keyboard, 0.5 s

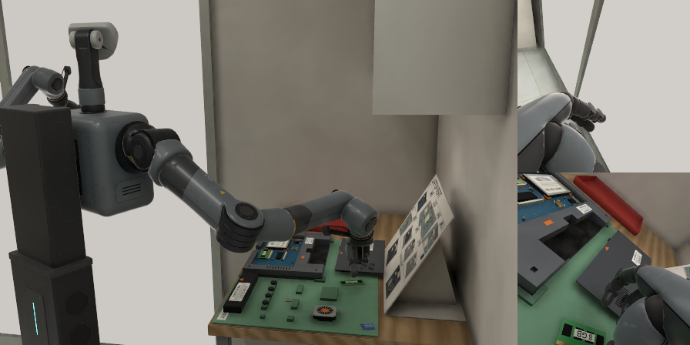R 250 625 1417, 1 100 0, 19 0 98, 34, tips 17 12 112, 27 81 113, 6 44 74, -13 40 67. L -629 254 1917, 64 63 45, 76 -43 -49, 96, tips 17 13 122, 29 -106 123, 6 -107 125, -18 -107 121. Base. Camera 666, -1 23 97, 100 3 0

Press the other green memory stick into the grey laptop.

R> a1 f3 s1 q6 x9 thumb -1 3 -1 index 0 -4 -2 middle 0 0 1 ring 0 0 2
